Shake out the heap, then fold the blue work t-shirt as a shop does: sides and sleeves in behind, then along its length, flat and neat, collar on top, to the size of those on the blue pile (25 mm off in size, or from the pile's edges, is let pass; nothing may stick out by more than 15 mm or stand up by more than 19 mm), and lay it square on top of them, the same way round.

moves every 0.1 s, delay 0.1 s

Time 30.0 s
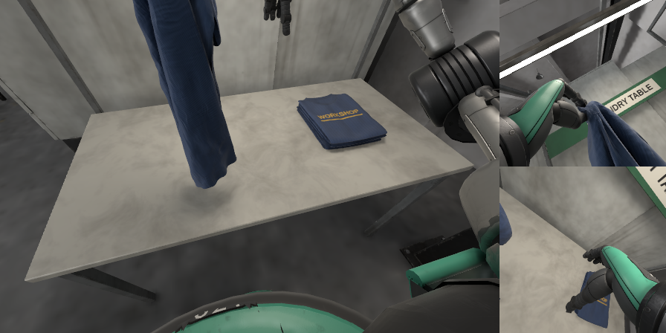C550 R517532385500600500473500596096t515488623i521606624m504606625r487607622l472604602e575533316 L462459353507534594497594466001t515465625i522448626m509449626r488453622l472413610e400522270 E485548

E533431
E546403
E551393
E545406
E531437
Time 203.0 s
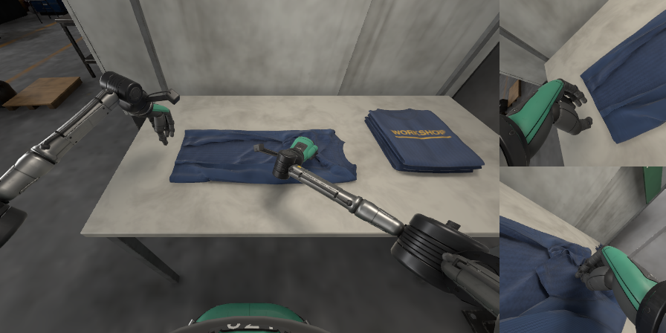C549 R548630378527588538550453573000t513554619i522548624m502547625r487547622l472549609e578584277 L434605373499599486501486401031t515476624i521430625m504430625r487430622l472428609e402566277 E500545

R510498514
R510499514
R510499513m503490495
R509498513
R509498513
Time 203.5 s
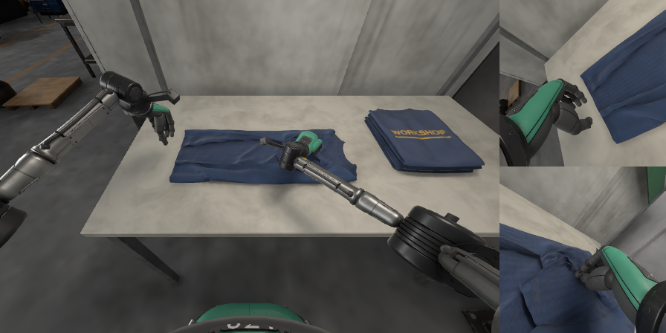C549 R553629385527588538550453573000t513554619i522548625m502547625r487547622l472549609e577582280 L434605373499599486501486401031t515476624i521430625m504430625r487430622l472428609e402566277 E500545

R509498513
R509498512
R509497512
R509498513
R509498513
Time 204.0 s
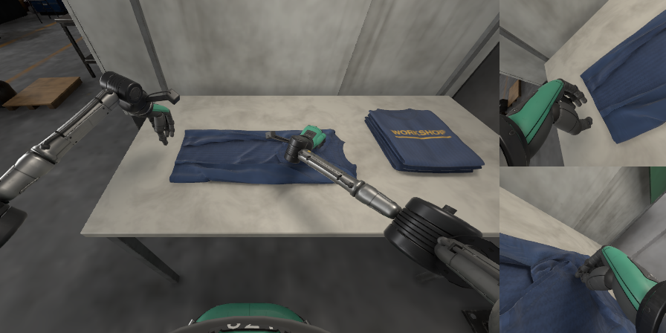C549 R557629392527589538550453573000t513554619i522548625m502546625r487547622l472549609e576580283 L434605373499599486501486401031t515476624i521430625m504430625r487430622l472428609e402566277 E500545

R509497513
R509498512
R509497512
R507491510498498502500
R506483507496495503500e514490504
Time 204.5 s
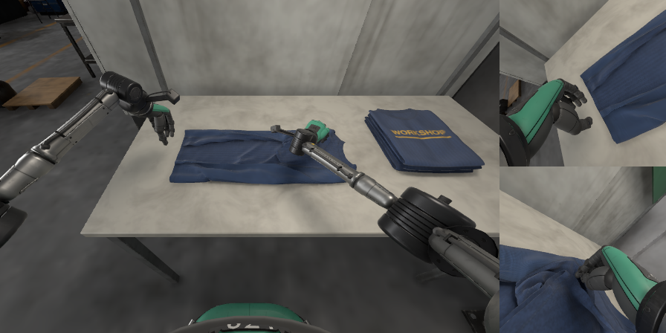C549 R562628398527588538550453573000t513554619i522548625m502546625r487547622l472549609e573577286 L434605373499599486501486401031t515476624i521430625m504430625r487430622l472428609e402566277 E500545

R506478506494494504500
R506479504493493504500
R504480500493491504500t503496502i499497499m502502499r500504500l500504500
R504479495492487503500t502494502i500499500
R503479491492485502500t501491502i501500500m501502500
